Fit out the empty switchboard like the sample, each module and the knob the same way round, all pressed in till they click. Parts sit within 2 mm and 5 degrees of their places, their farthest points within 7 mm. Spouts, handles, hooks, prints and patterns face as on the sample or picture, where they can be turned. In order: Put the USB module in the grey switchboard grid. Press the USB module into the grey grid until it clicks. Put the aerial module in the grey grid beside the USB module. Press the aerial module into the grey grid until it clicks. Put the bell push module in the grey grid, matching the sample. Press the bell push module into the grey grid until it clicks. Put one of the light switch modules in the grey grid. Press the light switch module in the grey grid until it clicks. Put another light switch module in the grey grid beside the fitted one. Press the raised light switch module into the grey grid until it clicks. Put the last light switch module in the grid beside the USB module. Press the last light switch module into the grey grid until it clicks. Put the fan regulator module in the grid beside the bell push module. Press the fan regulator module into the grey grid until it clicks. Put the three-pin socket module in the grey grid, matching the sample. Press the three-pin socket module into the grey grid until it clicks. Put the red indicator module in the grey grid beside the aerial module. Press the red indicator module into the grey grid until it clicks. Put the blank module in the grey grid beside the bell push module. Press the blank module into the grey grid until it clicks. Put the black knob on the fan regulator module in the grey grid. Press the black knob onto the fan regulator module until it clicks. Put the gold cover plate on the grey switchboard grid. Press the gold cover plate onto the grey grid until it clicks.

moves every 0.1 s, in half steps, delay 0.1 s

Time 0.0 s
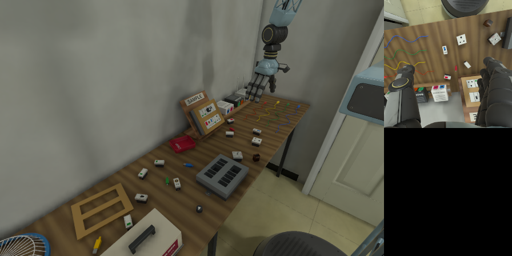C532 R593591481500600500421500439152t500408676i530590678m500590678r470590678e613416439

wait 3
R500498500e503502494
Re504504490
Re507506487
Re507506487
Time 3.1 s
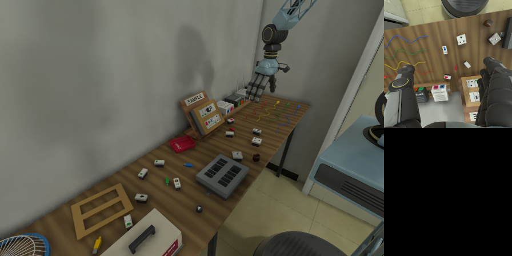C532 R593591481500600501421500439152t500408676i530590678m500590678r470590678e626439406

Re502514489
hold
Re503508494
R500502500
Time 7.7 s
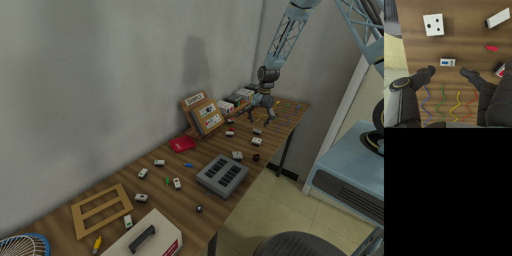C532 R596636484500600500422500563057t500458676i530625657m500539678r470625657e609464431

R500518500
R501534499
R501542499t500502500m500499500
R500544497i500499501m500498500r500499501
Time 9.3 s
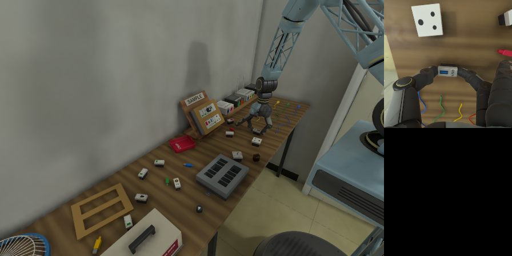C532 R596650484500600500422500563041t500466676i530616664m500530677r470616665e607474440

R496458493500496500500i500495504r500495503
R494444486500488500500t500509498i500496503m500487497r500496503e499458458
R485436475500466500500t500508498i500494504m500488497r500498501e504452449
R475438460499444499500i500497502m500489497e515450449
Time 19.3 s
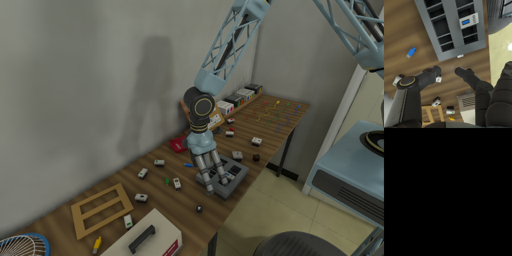C532 R503629385501600500543499410035t500470676i530625657m500528678r470625657e568466400

R424518500501526501500
R439534498500512503500e451540488
R458540499
R475534501
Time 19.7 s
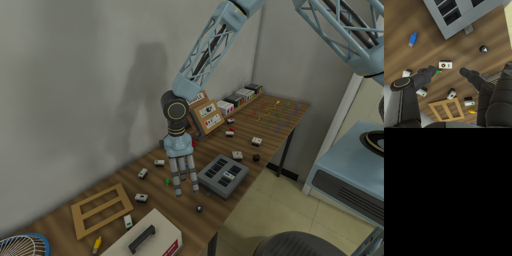C532 R486633384501600499525499403056t500459676i530625657m500539678r470625657e558474398

R490522502
hold
hold
hold
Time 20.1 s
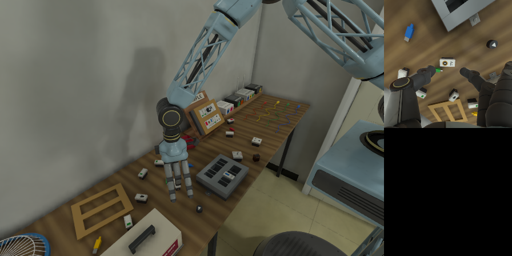C532 R482638384500600500525499403057t500459676i530625657m500539678r470625657e553479398

R500506500
R501516501
R501530501500498500500
R501536501500496500500t500502500m500498500
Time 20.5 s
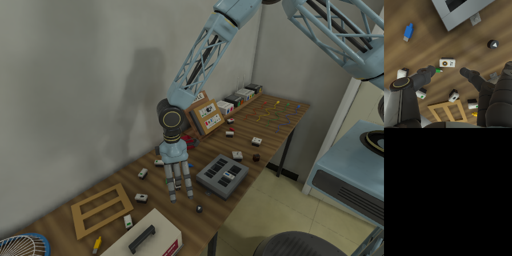C532 R482640384500600500526500403057t500458676i530625657m500539678r470625657e553479398

R500538500m500496500
R501534499t500505499i500497503m500492498r500497503
R503526500t500503500i500499500m500498500r500500499
R501520501t500505500i500500499m500497500r500501499
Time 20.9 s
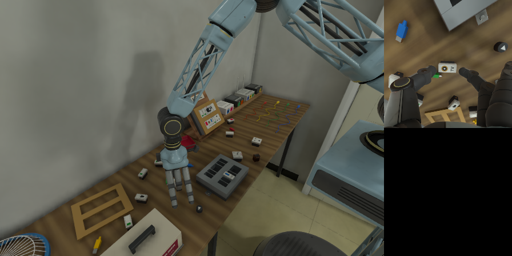C532 R482647384500600500527499404051t500460676i530624657m500535678r470624657e549484398

Ri500502498m500497501r500502498
R500504500t500500501m500499500
Rt500504500i500499501m500494499r500498502
Rt500508498i500494506m500488497r500493506
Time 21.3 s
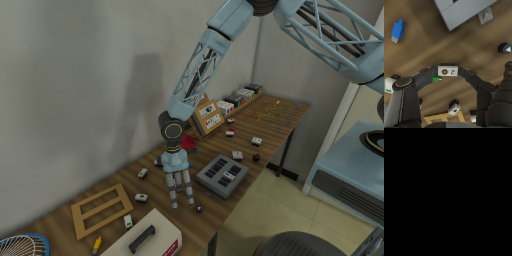C532 R482650384500600500527500404045t500464676i530625657m500532678r470625657e548486398

Rt500511497i500493506m500485496r500493506
Ri500492506r500492506
R500496500t500509498i500492506m500487497r500492506
R500488500t500508498i500492506m500488497r500492506
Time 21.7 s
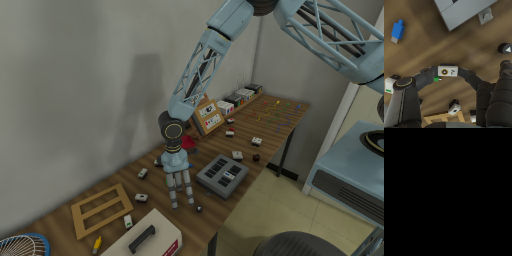C532 R482650384500600500527500404040t500466675i530617663m500530678r470618663e548486398

R503478500i500492505m500489497r500492505
R508458500500498500500t500507499i500492505r500492505
R518440501500494500500i500492505m500490498r500492505
R541426500500480500500t500506499i500492505r500492505
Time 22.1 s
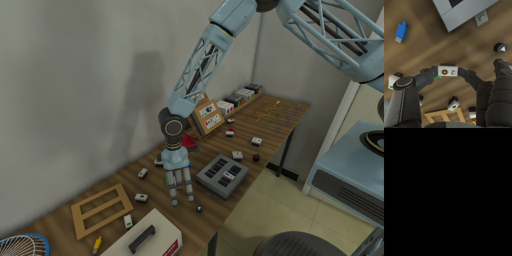C532 R483646384500600500528500404041t500466675i530607670m500530678r470607670e550483398

R565426498500468500500i500492504r500492504
R589444498500464500500t500505499i500495502m500492498r500495502
R607466496500462497500t500504499m500493498
R617486497500462497500i500501499m500494498r500501499
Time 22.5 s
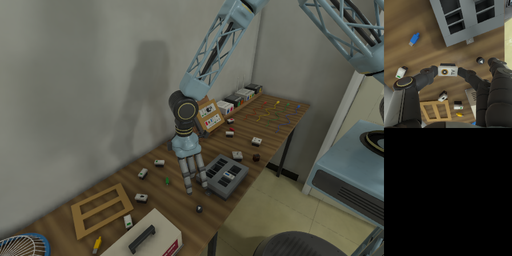C532 R495631384499600500546501411041t500466676i530598675m500530678r470598675e564469400

R617496497499462499500t500503499i500504498r500504498
R607502496499464499500i500506497r500506497
R593508497499466499500t500505499i500503498m500491498r500503498
R573518497500478497500t500508498i500498501m500489497r500498501
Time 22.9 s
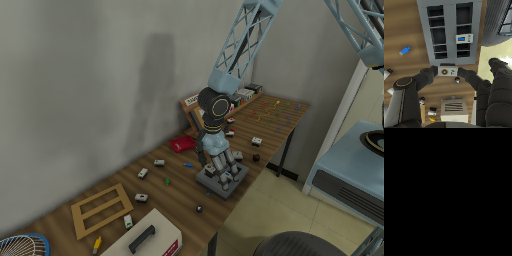C532 R519629383499600500569501427042t500466676i530601673m500530678r470601673e576460401

R559526498t500509498i500495502m500488497r500495502
R540528499t500508498i500495503r500495503
R521522498i500496502r500496502
R508512500t500507499i500497502m500489498
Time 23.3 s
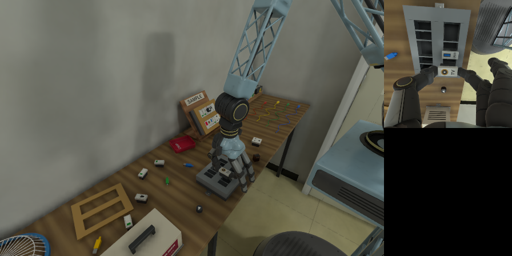C532 R532634383500600500575500434041t500466676i530598674m500530678r470598674e577459399

R501504501500500500500m500490498r500498501
Rt500506499
Rt500505499m500492498
R500500500t500503499i500503499m500495498r500503499
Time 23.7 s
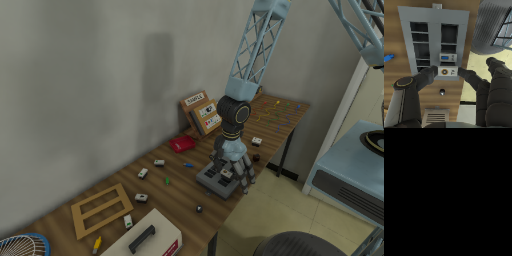C532 R533636383500600500575500434041t500466676i530595676m500530678r470595676e575460399

R500508500i500507496m500496499r500507496
R500514500500502500500t500502499i500510494r500510495
R500518500t500505499m500492498r500509495
R500516500t500507499i500501500m500489498r500501500
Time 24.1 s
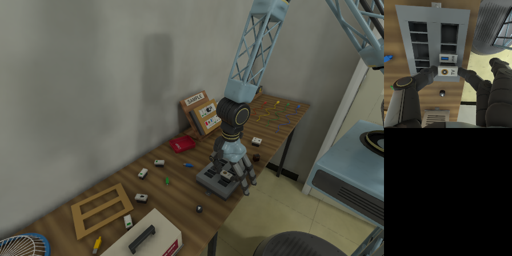C532 R533638383500600500575500434042t500466676i530603672m500531678r470604672e574461399

R500514500t500508498i500495503m500488497r500495503
R500512500i500492504r500493504
Rt500506499m500491498
Rt500504499m500493498r500497501
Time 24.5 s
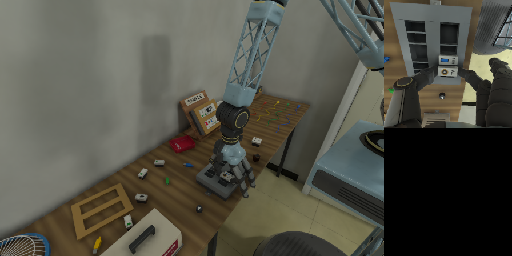C532 R533641383500600500575500434041t500466676i530599674m500530678r470600674e571463398

Ri500501500r500499500
Rt500503499i500504499m500494498r500503498
Rm500496499
Rt500501500i500499500m500499500r500501500
Rt500501500i500497501m500500501r500498501
